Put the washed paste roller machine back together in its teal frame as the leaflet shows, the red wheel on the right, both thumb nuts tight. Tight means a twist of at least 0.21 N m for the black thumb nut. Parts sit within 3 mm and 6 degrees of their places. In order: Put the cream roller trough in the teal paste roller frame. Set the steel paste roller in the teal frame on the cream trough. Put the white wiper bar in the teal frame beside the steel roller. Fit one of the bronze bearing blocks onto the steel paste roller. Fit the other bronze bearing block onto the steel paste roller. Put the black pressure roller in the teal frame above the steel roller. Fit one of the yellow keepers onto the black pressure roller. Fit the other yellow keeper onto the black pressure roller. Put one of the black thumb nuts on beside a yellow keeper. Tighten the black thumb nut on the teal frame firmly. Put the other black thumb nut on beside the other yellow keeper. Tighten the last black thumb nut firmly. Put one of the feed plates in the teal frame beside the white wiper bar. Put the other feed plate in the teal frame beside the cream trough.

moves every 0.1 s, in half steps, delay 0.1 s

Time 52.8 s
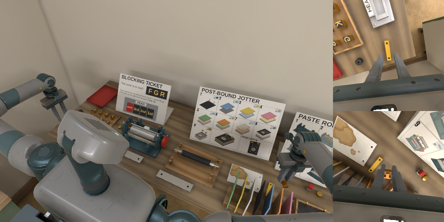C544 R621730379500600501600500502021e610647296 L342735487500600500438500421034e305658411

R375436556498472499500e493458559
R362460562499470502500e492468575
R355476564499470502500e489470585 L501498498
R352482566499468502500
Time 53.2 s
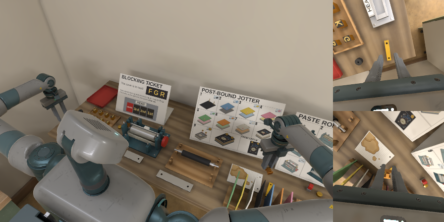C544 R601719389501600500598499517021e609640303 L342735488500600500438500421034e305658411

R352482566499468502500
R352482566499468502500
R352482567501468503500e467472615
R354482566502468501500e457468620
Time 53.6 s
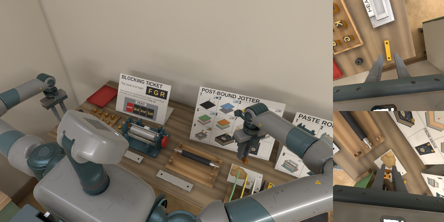C544 R576716401501600499594500535021e606635320 L342735488500600500438500421034e305658411

R354482566502468501500e450470622
R354482566502470501500e443478622
R352482566501470503500e434480624
R354482566501470503500e427482621
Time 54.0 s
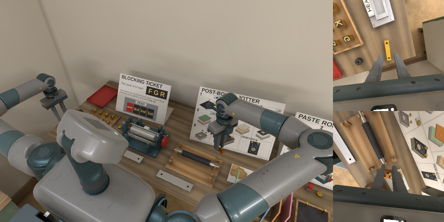C544 R551713413501600500585499552021e598630341 L342735488500600500438500421034e305658411

R355482564499468502500e419486621
R355480564500468500500e408488620
R354480566502468501500e402490615
R354480566502468501500e395492609
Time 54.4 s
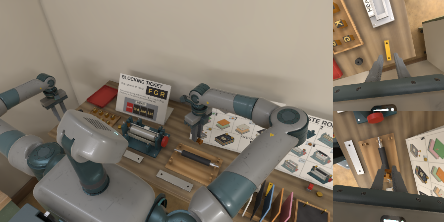C544 R526711425501600499574500567021e585627361 L342735488500600500438500421034e305658410

R354482566502468501500e389496603
R354482566502468501500e384502597
R357488565502470501500e380506589
R360496562501470503500e379514582
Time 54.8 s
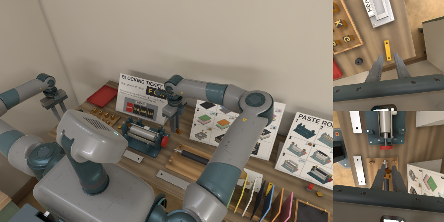C544 R501708437501600500560500580021e567625380 L342735488500600500438500421034e305658410

R385522549502476501500
R415548535502482501500
R451564520502490501500
R478566510502494501500
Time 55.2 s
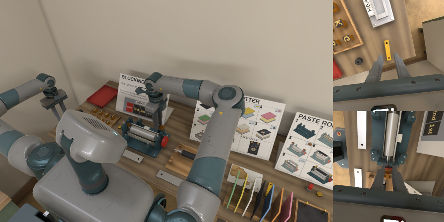C544 R482712446501600500549500587021e548629392 L341735488500600500438500421034e305658410

R495546503
R501524498
hold
hold
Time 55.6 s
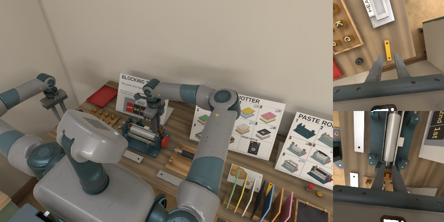C544 R481720446500600500547500588021e546634395 L342735488500600500438500421034e305658410

hold
R501498498
hold
R499502496
R498504493499500502500
R498508493
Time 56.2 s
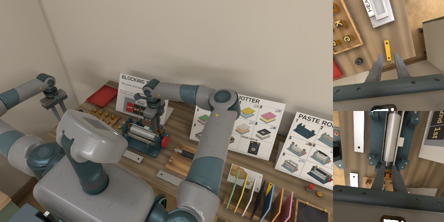C544 R480720446500600500547499588021e546634395 L342735488500600500438500421034e305658410

R499510496
R501512496
R501514498
R501514498
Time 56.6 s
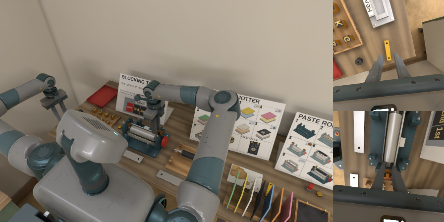C544 R480722446500600500547500588021e546636395 L342735488500600500438500421034e305658410

R501512498
R501514496
R503516497
R503514497
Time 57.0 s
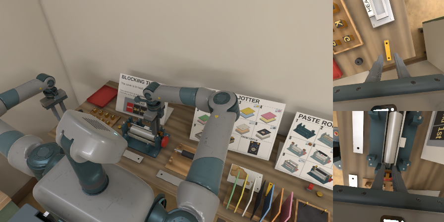C544 R480725446500600500547500588021e546637395 L342735487500600500438500421034e305658410

R503512497
R501512496
R501512496
R501512496
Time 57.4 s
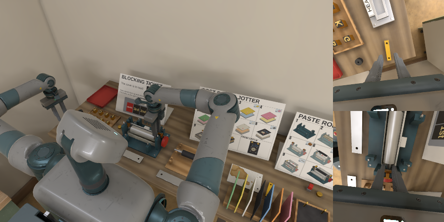C544 R480727446500600500547500588021e546639395 L342735488500600500438500421034e305658410

R501512496
R501512496
R501512496
R501512496
